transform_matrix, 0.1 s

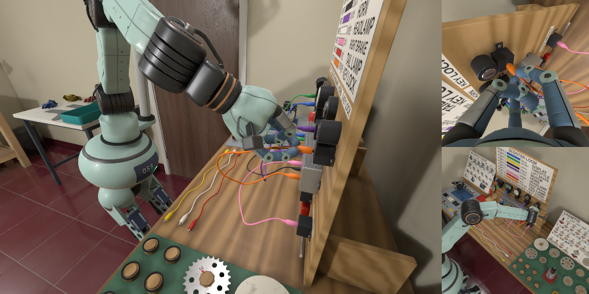R 655 -209 1128, 70 36 -62, -72 36 -60, 16, tips 0 28 101, 10 3 143, -8 3 143. Base. Camera 659 -554 1305, -35 80 -48, 92 38 -4
matrix: -0.009 -0.715 0.699 0.655 -0.860 0.363 0.360 -0.209 -0.511 -0.597 -0.618 1.128; gripper: 0.016; thumb: 0.000 0.028 0.101; index: 0.010 0.003 0.143; middle: -0.008 0.003 0.143
base: 0.000 0.000 0.000

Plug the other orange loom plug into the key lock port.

matrix: -0.009 -0.712 0.702 0.669 -0.860 0.363 0.358 -0.208 -0.510 -0.601 -0.616 1.128; thumb: 0.000 0.028 0.100; index: -0.009 -0.004 0.130; middle: 0.010 -0.003 0.130
